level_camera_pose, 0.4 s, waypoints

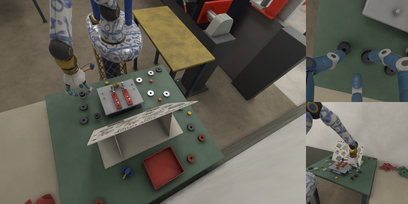R -287 637 425, -1 100 -1, 27 0 -96, 43, tips 0 -29 146, 26 15 146, -25 15 146. Base. Camera 725, 10 85 52, 99 -12 0
R428659356499600499527500404043t500500500i500500500m500500500 B500500500

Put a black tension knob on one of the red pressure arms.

R423660361498600500540500408043
